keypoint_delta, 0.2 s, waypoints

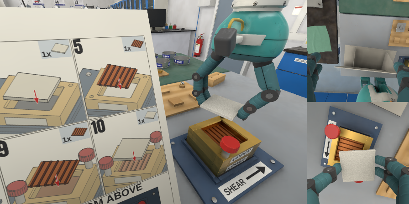R 134 140 210, 0 100 1, -71 -1 71, 55, tips 0 -36 145, 12 36 146, -12 36 146. L -354 -167 183, 0 100 0, 91 0 42, 126, tips 0 75 145, 12 -74 147, -12 -74 147. Base. Head -25 33. Camera 257, 0 54 84, 100 0 0

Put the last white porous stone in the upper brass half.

R508504475491500509509500487t500510498i500492499m500491499 L500499500500500500500500500 B500500500
